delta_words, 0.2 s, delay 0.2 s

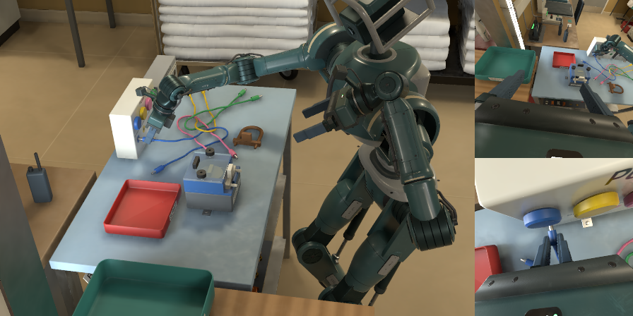R -321 1120 1630, -44 89 8, 19 1 98, 14. L 117 787 1177, -85 51 15, 24 12 96, 110. Base. Camera 1189, -2 60 80, 100 4 0

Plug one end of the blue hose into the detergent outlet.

R left 19 away 3 close 14 B500500500
